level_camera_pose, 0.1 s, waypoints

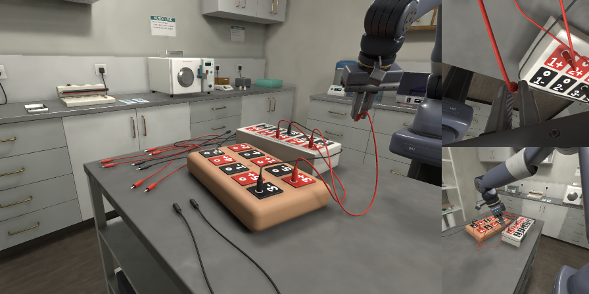R 351 127 624, 11 93 36, -99 7 13, 11. Base. Camera 1170, 1 34 94, 100 -2 0
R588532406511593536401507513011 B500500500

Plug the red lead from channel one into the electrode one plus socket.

R577528405509597522401507510000
